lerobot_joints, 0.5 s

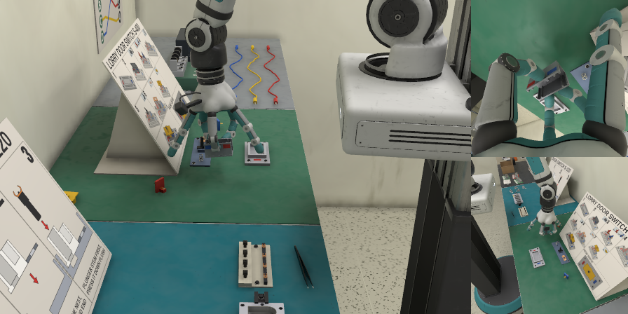R joints 21 33 126 0 27 66, 411 -137 892, -11 4 -99, 4 -100 -5, 32, tips 0 -26 133, 100 -33 140, 13 18 132, -14 19 132, -93 -31 144. Torso joints 766. Camera 233 1071 1442, 10 -90 -43, -99 -12 1
{"j1.pos": 21.4, "j2.pos": 33.2, "j3.pos": 126.1, "j4.pos": -0.1, "j5.pos": 27.3, "j6.pos": 66.0, "grip.pos": 20, "thumb_x.pos": 0.0, "thumb_y.pos": -25.6, "thumb_z.pos": 132.9, "index_x.pos": 100.4, "index_y.pos": -32.7, "index_z.pos": 139.6, "middle_x.pos": 13.2, "middle_y.pos": 18.5, "middle_z.pos": 132.5, "ring_x.pos": -13.7, "ring_y.pos": 18.7, "ring_z.pos": 132.3, "little_x.pos": -92.9, "little_y.pos": -30.6, "little_z.pos": 143.8, "t1.pos": 766.2}

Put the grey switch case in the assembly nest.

{"j1.pos": 33.6, "j2.pos": 33.8, "j3.pos": 125.4, "j4.pos": -4.6, "j5.pos": 29.0, "j6.pos": 109.7, "grip.pos": 11, "thumb_x.pos": 0.0, "thumb_y.pos": -19.9, "thumb_z.pos": 130.2, "index_x.pos": 100.2, "index_y.pos": -32.6, "index_z.pos": 140.0, "middle_x.pos": 13.0, "middle_y.pos": 12.1, "middle_z.pos": 129.5, "ring_x.pos": -13.4, "ring_y.pos": 12.4, "ring_z.pos": 129.4, "little_x.pos": -92.8, "little_y.pos": -30.6, "little_z.pos": 143.9, "t1.pos": 766.2}
